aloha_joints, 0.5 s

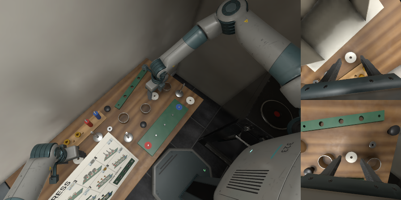R joints 89 24 -126 96 -96 54 -106, 582 -139 47, 0 0 -100, 0 -100 0, 77. L joints 83 53 -115 90 -95 58 14, 594 410 47, 0 0 -100, 42 91 0, 77. Torso joints 899. Base. Camera 333 211 876, 26 -33 -91, -70 -72 6
[1.444, 0.932, -2.014, 1.573, -1.666, 1.020, 0.249, 0.60, 1.554, 0.421, -2.198, 1.675, -1.669, 0.944, -1.847, 0.60, 0.899, 0.000, 0.000, 0.000]

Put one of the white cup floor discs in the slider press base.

[1.445, 0.931, -2.014, 1.574, -1.666, 1.021, 0.249, 0.60, 1.510, 0.411, -2.206, 1.636, -1.694, 0.921, -1.853, 0.60, 0.899, 0.000, 0.000, 0.000]
